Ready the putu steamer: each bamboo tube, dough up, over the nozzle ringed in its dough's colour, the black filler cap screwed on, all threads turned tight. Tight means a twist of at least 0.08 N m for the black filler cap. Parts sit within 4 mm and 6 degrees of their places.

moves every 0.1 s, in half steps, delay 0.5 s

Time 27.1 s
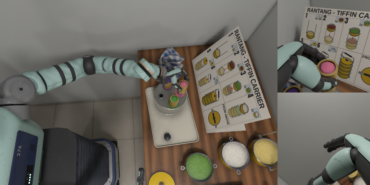C568 R507611239546490588588495453081t513490603i518589604m503590605e445689214 L539680330553571454435500424032t512484604i518440605m503439605e432673355

hold
hold
hold
L497496497
hold
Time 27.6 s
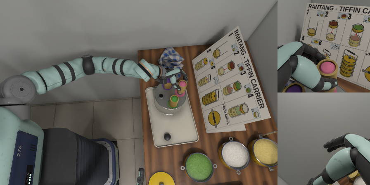C568 R507611239546490588588495453081t513490603i518589604m503590605e445689214 L539682331553571454435500424032t512484604i518440605m503439605e432673355

hold
L499500497
L499506496
L499512496502500501500
L501516498
L501516498502500501500
L499514497t501492499i500506499
L497510497t500497500i500502500m500501500
L497506497t500501500i500499500m500499500
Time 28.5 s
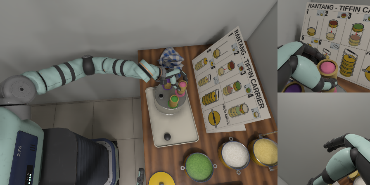C568 R507611239546490588588495453081t513490603i518589604m503590605e445689214 L539684330553572455435500424032t512484604i518440605m503439605e432674355

Lt500501500i500498500m500498500
Lt500501500i500498500m500498500
Lt500502500i500498500m500497500
Lt500505500i500493500m500495500
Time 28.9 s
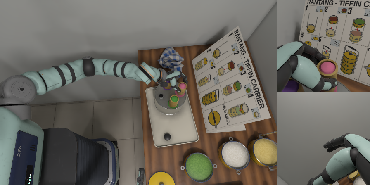C568 R507611239546490588588495453081t513490603i518589604m503590605e445689214 L539688330553572455435501424032t512484604i518440605m503439605e431676354

Lt500506500i500492500m500493500
hold
hold
L499486497
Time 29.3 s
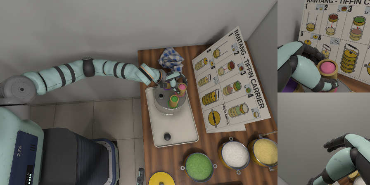C568 R507611239546490588588495453081t513490603i518589604m503590605e445689214 L539689330553572455435501424037t512486605i518437606m503436605e431676354

L499472497
L495454494
L494440487503500499500
L488442471506500500500
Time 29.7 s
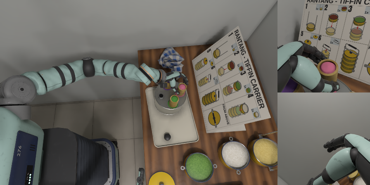C568 R507611239546490588588495453081t513490603i518589604m503590605e445689214 L539689330553572455435501424049t512491605i518430606m503430605e431676354

L482452450511500499500
L474470429515500500500e520498477
L469486412518498502500e524506466
L468504408518498508500e528512452
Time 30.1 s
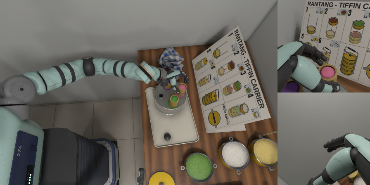C568 R507611239546490588588495453081t513490603i518589604m503590605e445689214 L539682330553572456435501424050t512492605i518430606m503430605e433673355

L470520411520498515500e531514443
L474536418522500524500
L478554426521500532500
L479564428522498536500
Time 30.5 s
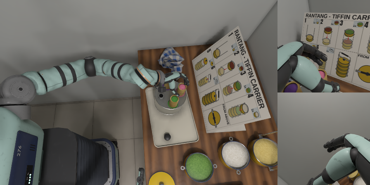C568 R507611239546490588588495453081t513490603i518589604m503590605e445689214 L534674315553577465436509424050t512492605i518430606m503430605e437673350

L480570431523498539500
L481574435521498538500
L482574440520498536500e519496422
L484570451518498529500
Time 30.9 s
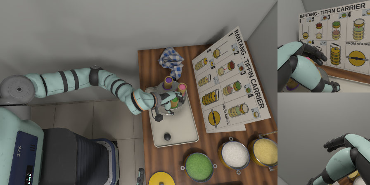C568 R507611239546490588588495453081t513490603i518589604m503590605e445689214 L528683298539589478435510425050t512492605i518430606m503430605e444676336

L488560465512500521500
L492544481505500512500
L496526494501500504500
L498510499
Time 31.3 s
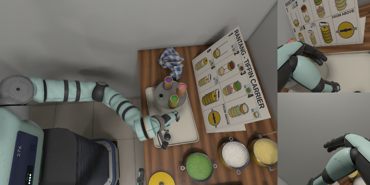C568 R507611238546490588588495453081t513490603i518589604m503590605e445689214 L524698285515599492434504425050t512492605i518430606m503430605e448677317

L497500501500500500500
hold
hold
hold
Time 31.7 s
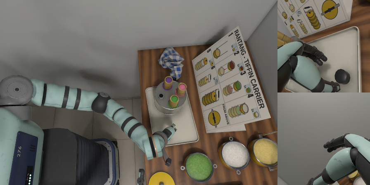C568 R507611238546490588588495453081t513490603i518589604m503590605e445689214 L522711279501600500434500425050t512492605i518430606m503430605e449677310

hold
L497498501
hold
hold
L497496501
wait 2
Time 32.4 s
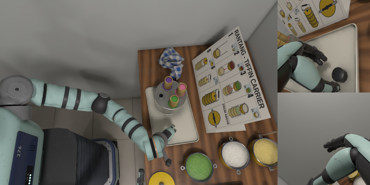C568 R507611238546490588588495453081t513490603i518589604m503590605e445689214 L522712279500600500434500425050t512492605i518430606m503430605e449678310

Li500499500
Lt501504500i499494500m500509498
Lt500511500i497488500m501524484
Lt501516499i496485499m501530469
Lt500514499i496488498m501521465
Lm501510477
Lt500504499
Lm500501494
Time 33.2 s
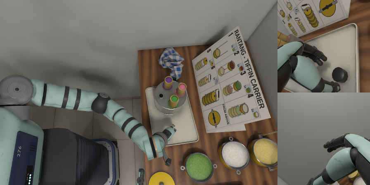C568 R507611238546490588588495453081t513490603i518589604m503590605e445689214 L522712279500600500434500425051t513496605i517423606m504441601e449678310

hold
L497498501t500491501i500505501m500500497
L497502501t500488501i500511501
L499508502t500488501i500512501
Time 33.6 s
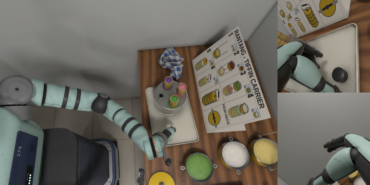C568 R507611238546490588588495453081t513490603i518589604m503590605e445689214 L522712279500600500434500425060t513510603i513412604m505463567e449678310

L499514504t500488500i500512500
L499518504t500498500i500501500
L500522506t500494500i500506500m500500499
L501522504t500498500i500502500m500501500
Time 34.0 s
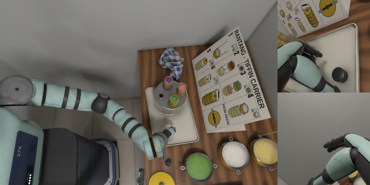C568 R507611238546490588588495453081t513490603i518589604m503590605e445689214 L522712279500600500434500425054t513506604i513415605m505463562e449678310

L497518501t500496500i500505500m500500501
L496516499t500497500i500504500m500500501
L498514499t500497500
L497512501t500492500i500507500
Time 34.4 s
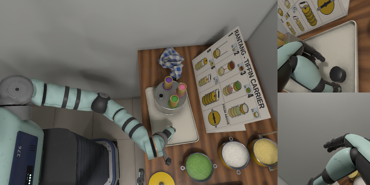C568 R507611238546490588588495453081t513490603i518589604m503590605e445689214 L522717280500600500434500425038t513495605i513426605m505463562e448678311

L497506501t500489500i500511500
L498502499t500489500i500507500
Lt500496500i500506500
Lt500501500i500502500
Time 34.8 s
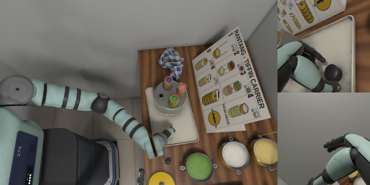C568 R507611238546490588588495453081t513490603i518589604m503590605e445689214 L522721280500600500434500425031t513491605i513431605m505463563e448679310

Lt500497499i500507499m500500499
Lt501492498i501510498m500500497
L497490501t501489497i501511497
L497480503m500500497e505492506
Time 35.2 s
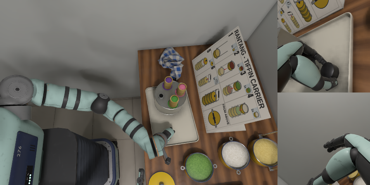C568 R507611238546490588588495453081t513490603i518589604m503590605e445689214 L522723280500600500434500425017t513482605i513439606m505463563e448679310

L495462509499498496500t500488498i501512497m500500497e503492516
L492440518501498492500
L490422530500496485500m500500497
L489412541498494479500
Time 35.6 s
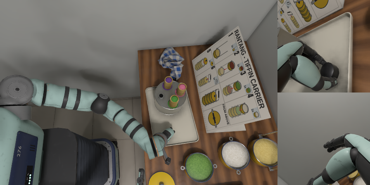C568 R507611238546490588588495453081t513490603i518589604m503590605e445689214 L522723281500600500434500425016t513482604i513442605m505463560e448679310

L488408551497494476500
L487406555498494474500m500500498e491500548
L487406555498492474500e494496546
L487408555498492474500e494494540
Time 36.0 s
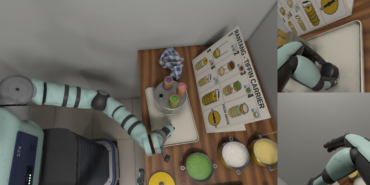C568 R507611238546490588588495453081t513490603i518589604m503590605e445689214 L521708286509600500436506423016t512482605i512442605m505463557e447679316

L487418559500494481500m500499498
L489434568499494491500
L489466574501492504500
L490502577502492521500e495494522
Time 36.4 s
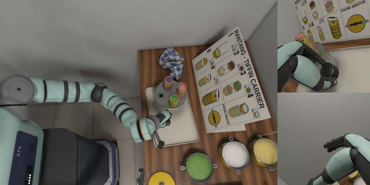C568 R507611238546490588588495453081t513490603i518589604m503590605e445689214 L520691296526596498441515421016t512482605i512442605m505463555e444681326

L493532567502494534500e498494512
L497550556502494540500e504496499
L498548539501494536500e506496494
L497532522501496523500
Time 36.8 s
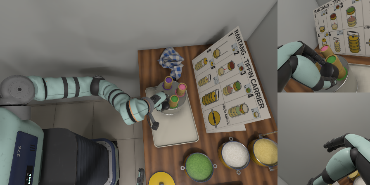C568 R507611238546490588588495453081t513490603i518589604m503590605e445689214 L517678311533594499446518418017t512482605i512442605m505462553e442680333

L497514510502500513500
L495504503
hold
hold
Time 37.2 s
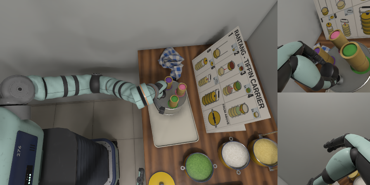C568 R507611239546490588588495453081t513490603i518589604m503590605e445689214 L516688324506600499447503415017t512482605i512442605m505462553e442680334

hold
L499496497
hold
L499502497
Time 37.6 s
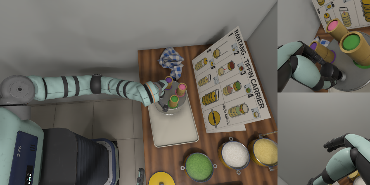C568 R507611239546490588588495453081t513490603i518589604m503590605e445689214 L516690326500600500447500415017t512482605i512442605m505462553e442680334

L499508497500498500500
L499514497
L499518497
L498514499
L498510499
L496506499
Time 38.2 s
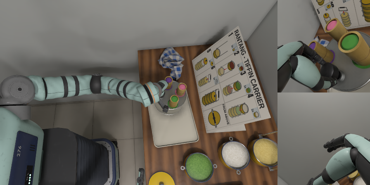C568 R507611239546490588588495453081t513490603i518589604m503590605e445689214 L516692325500600500447500415017t512482605i512442605m505462553e442680334

L497502497
L499500497500508500500
L499498497500522500500
L497498497500550500500
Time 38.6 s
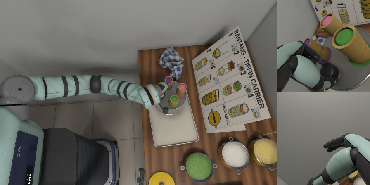C568 R507611239546490588588495453081t513490603i518589604m503590605e445689214 L516696325500600500448500415017t512482605i512442605m505462553e441680335

L496498499500578500500
L498498499498592499500
L498498499498596499500
L496498499500596500500
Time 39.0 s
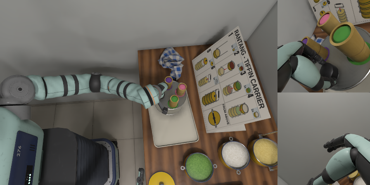C568 R507611239546490588588495453081t513490603i518589604m503590605e445689214 L516696325500600501441500419017t512481604i512442605m505462553e440680338

L498498499500596500500
L498498499498594499500
L498498499498594499500
L498498499499596502500e520488490
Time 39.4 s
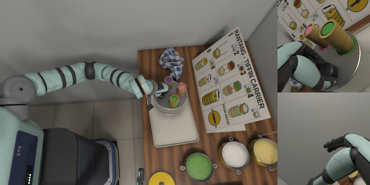C568 R506611239546490588588495453081t513490603i518589604m503590605e445689214 L516697325500600501404500472017t512481605i512442605m505462553e432675354

L498498499499596502500
L498498499498594499500
L498498499498594499500
L498498499500594500500
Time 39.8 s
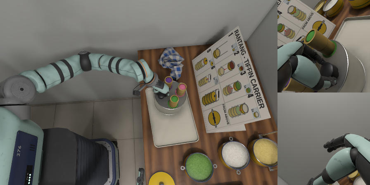C568 R507611239546490588588495453081t513490603i518589604m503590605e445689214 L516697325500600501414500551016t513481605i512442605m505462553e429671360

L498496499502588501500
L498496499502556501500
hold
hold
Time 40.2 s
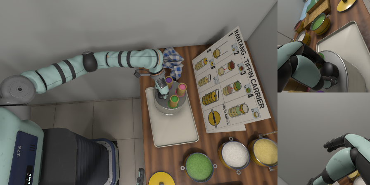C568 R507611239546490588588495453081t513490603i518589604m503590605e445689214 L516697325501600500461500592016t513481605i512441605m505462553e438666354

hold
Lt499492498i502510498
Lt500497500i501503500
Lt500501500i500499500
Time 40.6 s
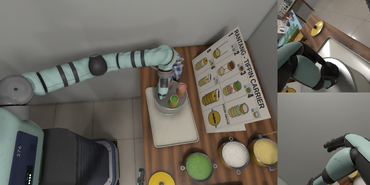C568 R507611238546490588588495453081t513490603i518589604m503590605e445689214 L516697325501600500503500600016t514481605i512441605m505462553e447659346

L498498499500490500500t500501500
L498498499500454500500t500502500i500499500
L496498499502416501500t500503500i500498500
L496496499500398500500t500505500i500495500m500500501e433546552
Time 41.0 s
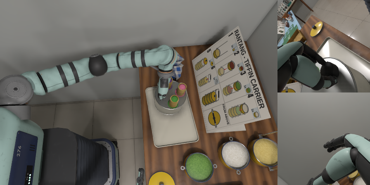C568 R507611239546490588588495453081t513490603i518589604m503590605e445689214 L516697325501600500503500600017t514481605i512441606m505462553e447659346

L496494499498394499500t499503500m500501505
L497496497499394497500i500498500m500502506
L497498495499396497500m500501506e467518519
L497496495499396497500m500500505
